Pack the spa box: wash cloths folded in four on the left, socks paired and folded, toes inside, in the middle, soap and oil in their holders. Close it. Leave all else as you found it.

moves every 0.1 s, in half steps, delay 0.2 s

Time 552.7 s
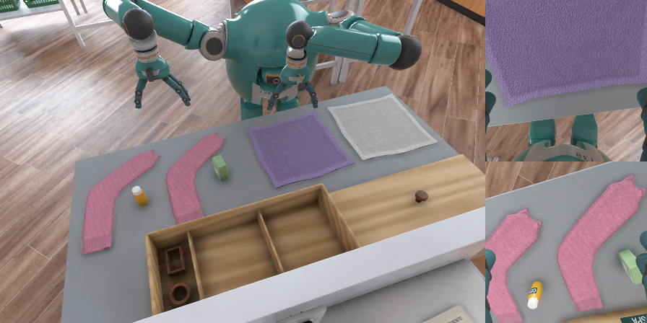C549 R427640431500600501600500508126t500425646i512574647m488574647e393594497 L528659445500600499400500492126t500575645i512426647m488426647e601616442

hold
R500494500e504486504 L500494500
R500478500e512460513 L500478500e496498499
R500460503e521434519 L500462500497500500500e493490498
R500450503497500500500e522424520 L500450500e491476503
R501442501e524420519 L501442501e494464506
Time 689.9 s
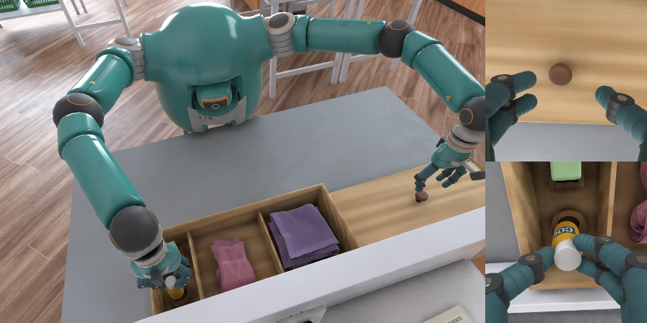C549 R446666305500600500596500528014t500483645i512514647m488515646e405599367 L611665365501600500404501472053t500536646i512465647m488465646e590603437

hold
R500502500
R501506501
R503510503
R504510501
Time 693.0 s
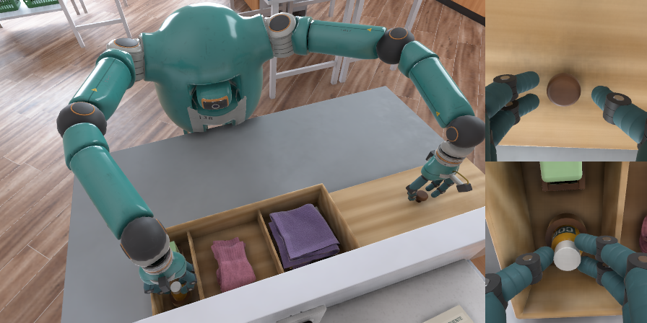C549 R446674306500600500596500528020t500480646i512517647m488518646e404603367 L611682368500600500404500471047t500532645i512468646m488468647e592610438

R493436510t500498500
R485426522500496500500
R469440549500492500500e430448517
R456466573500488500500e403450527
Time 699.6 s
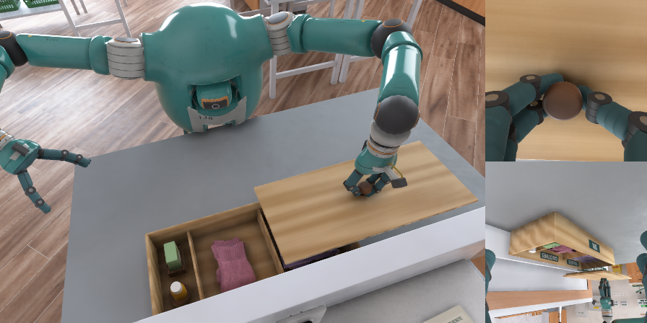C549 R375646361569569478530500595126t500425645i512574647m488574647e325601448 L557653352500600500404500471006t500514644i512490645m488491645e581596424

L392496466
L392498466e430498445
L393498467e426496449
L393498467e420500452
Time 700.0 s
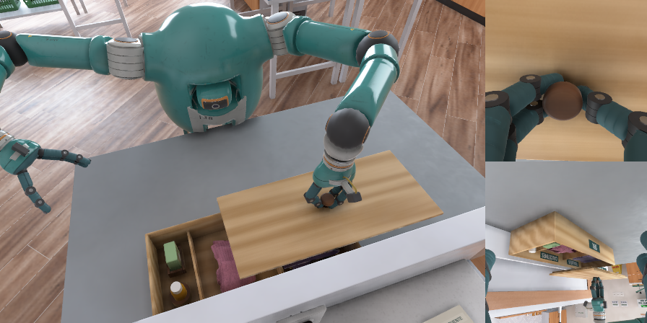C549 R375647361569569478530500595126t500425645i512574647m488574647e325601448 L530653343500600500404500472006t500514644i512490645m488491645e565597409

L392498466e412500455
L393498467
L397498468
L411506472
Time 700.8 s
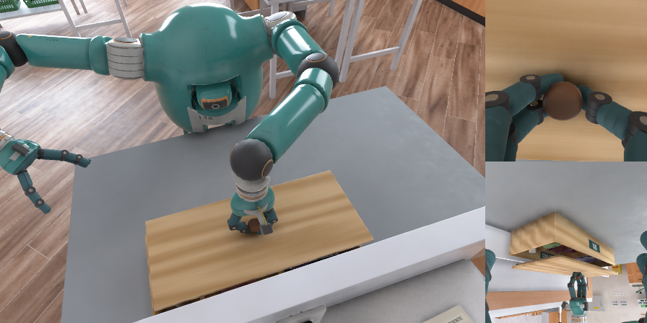C549 R375647361569569478530500595126t500425645i512574647m488574647e325601448 L491657330500600500404500472006t500514644i512490645m488491645e529601395

hold
hold
hold
L500498500
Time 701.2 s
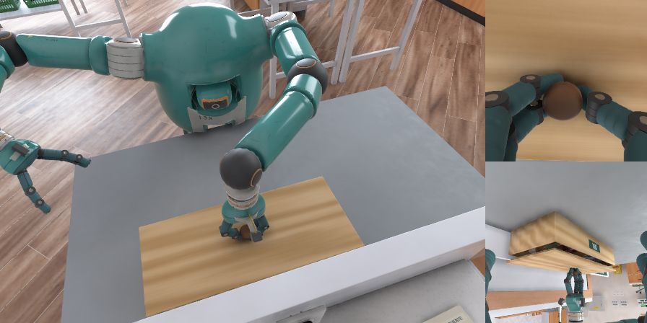C549 R375647361569569478530500595126t500425645i512574647m488574647e325601448 L489659329500600500404500472006t500514644i512490645m488491645e526602394

L500500500
L506506500
L508510500
L507514499
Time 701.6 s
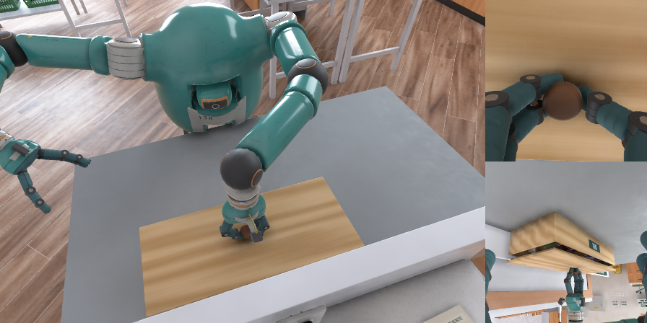C549 R375647361569569478530500595126t500425645i512574647m488574647e325601448 L489659329500600500404500472006t500514644i512490645m488491645e526602394

L503516500
L500516500
L500512500
hold
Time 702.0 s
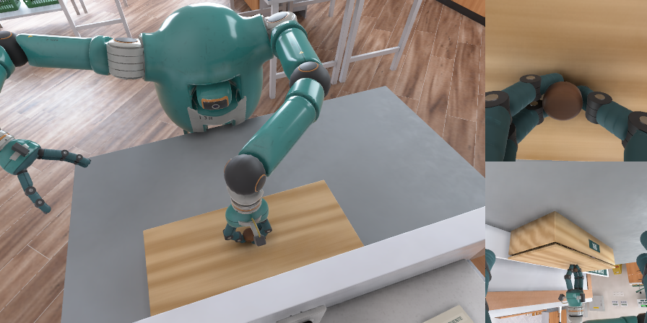C549 R375647361569569478530500595126t500425645i512574647m488574647e325601448 L490663329500600500404500472006t500514644i512490645m488491645e527604394

hold
L499502501t500482492i500515493m500515493
Lt500492497i500507497m500507497
Lt500501500i500500501m500500501
Lt500502500i500498500m500498500
Lt500503500i500497500m500497500
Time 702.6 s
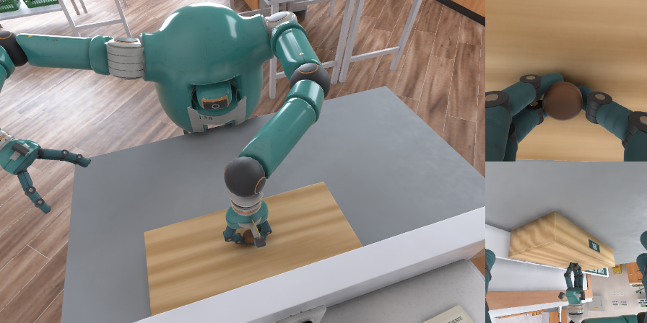C549 R375646361569569478530500595126t500425645i512574647m488574647e325601448 L490664329500600500404500472007t500514644i512489645m488491645e528605394

Lt500503500i500496500m500495500
Lt500511501i500487501m500484501
Lt500524502i500477502m500477502
Lt500532500i500471501m500467500
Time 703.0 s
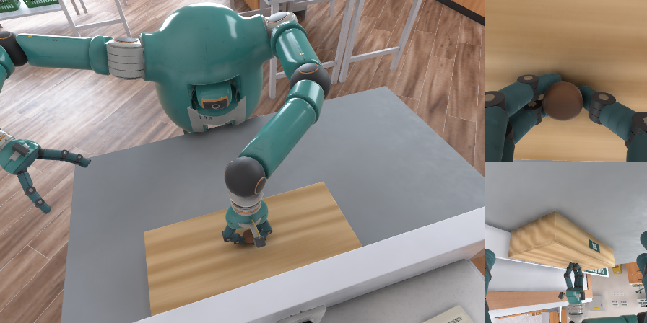C549 R375647361569569478530500595126t500425645i512574647m488574647e325601448 L490664329500600500404499472015t500519644i512486645m488487645e528605394

L503504500t500527499i500469499m500468499
Lt500507500i500474499m500473498
Lt500495501i500481499m500483498
Lt500491501m500494499
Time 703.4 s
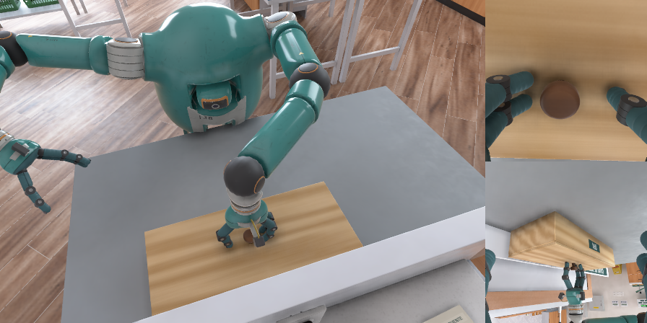C549 R375647361569569478530500595126t500425645i512574647m488574647e325601448 L490664329500600500404500472078t500549644i512455645m488453645e527605394

Li500495500m500509502
Lt500495500i500503501m500509503
Lt500485498i500517501m500516502
Lt500476495i500526500m500522500
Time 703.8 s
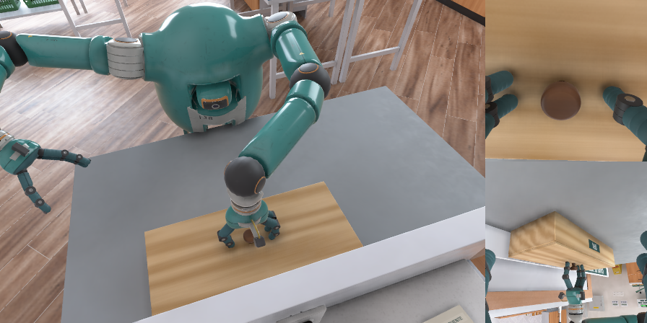C549 R375646361569569478530500595126t500425645i512574647m488574647e325601448 L490664329500600500404500472075t500541645i512446645m488450645e528605394

Lt500475494i500527498m500525498
Lt500511502i500502501m500505501
hold
L499502499t500522504i500489502m500491502
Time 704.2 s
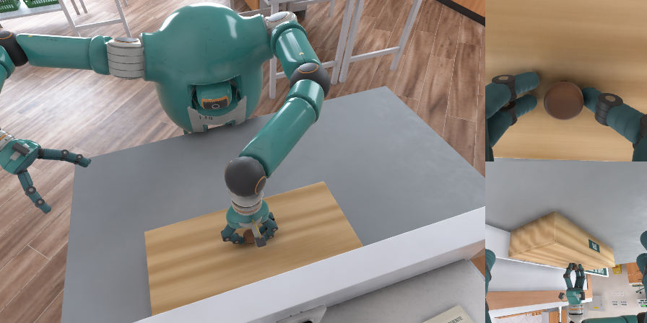C549 R375647361569569478530500595126t500425645i512574647m488574647e325601448 L490664329500600500404500472033t500521642i512471645m488469645e527605394

L500502500t500508501i500491501m500491501
L503500500t500502500i500493501m500491501
L503484500i500494501
L503464500i500496500m500495500
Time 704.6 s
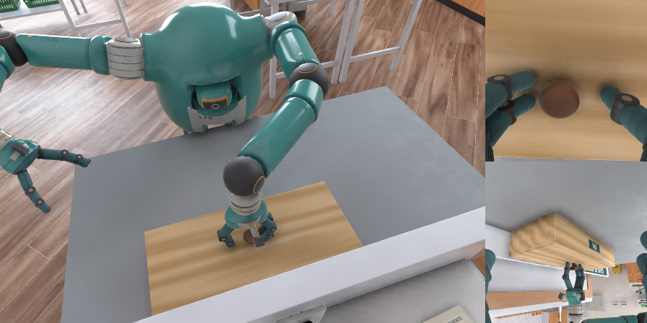C549 R375647361569569478530500595126t500425645i512574647m488574647e325601448 L490664329500600500404500472062t500541646i512461647m488461647e527605394

L504440504i500501500m500501500
L511422512m500503500
L532432533i500503500
L554458559
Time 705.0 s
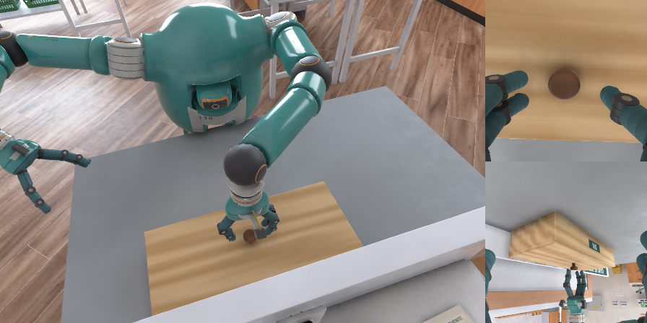C549 R375646361569569478530500595126t500425645i512574647m488574647e325601448 L491654330500600500404500472065t500540646i512458647m488458647e528601394

L572476578
L580480586
L582482591
L582484591503500500500e602478568
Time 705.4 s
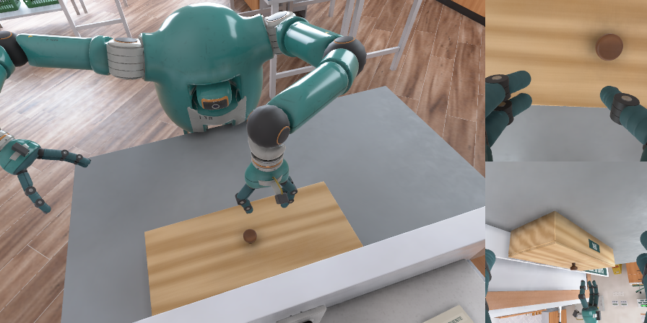C549 R375646361569569478530500595126t500425645i512574647m488574647e325601448 L505645346500600499404500472063t500540646i512461647m488460647e553592403

L582484591
L583482592
L582484591
L578486586
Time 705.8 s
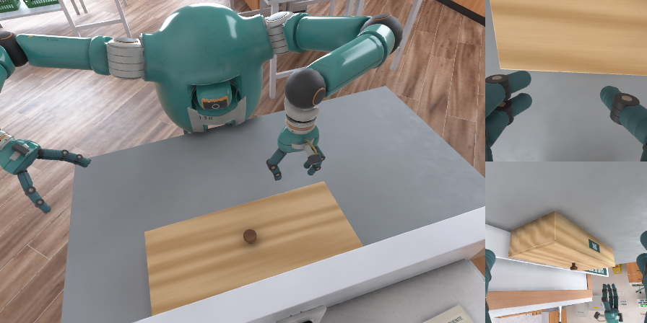C549 R375646361569569478530500595126t500425645i512574647m488574647e325601448 L523641366500600499404500472062t500540646i512461647m488460647e574588420

L567486572
L549490553
L529494533
L512498513
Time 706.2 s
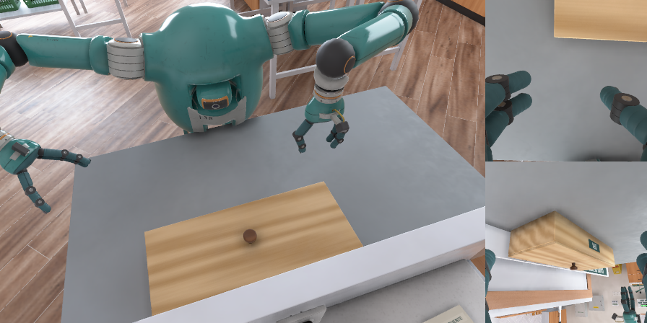C549 R375646361569569478530500595126t500425645i512574647m488574647e325601448 L536638380500600500404499471062t500540646i512461647m488460647e585588434

hold
hold
hold
hold
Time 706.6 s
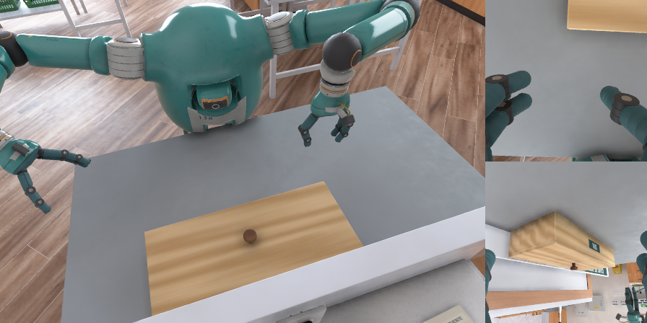C549 R375647361569569478530500595126t500425645i512574647m488574647e325601448 L539638383500600500404500472062t500540646i512461647m488460647e588588439

hold
hold
hold
hold
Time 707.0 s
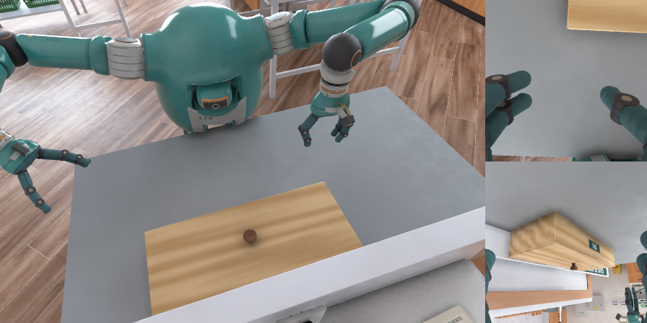C549 R375646361569569478530500595126t500425645i512574647m488574647e325601448 L539638383500600500404500472062t500540646i512461647m488460647e587588439

hold
hold
hold
hold
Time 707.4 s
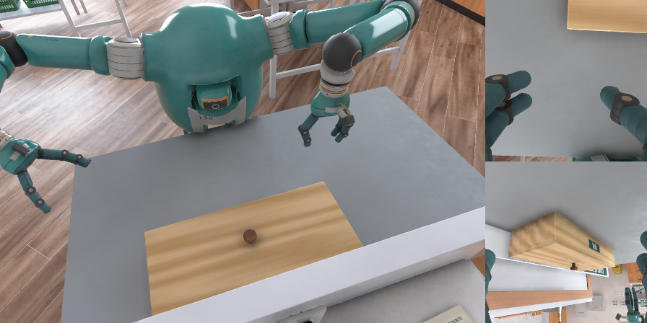C549 R375646361569569478530500595126t500425645i512574647m488574647e325601448 L539638383500600500404500472062t500540646i512461647m488460647e587588439

done
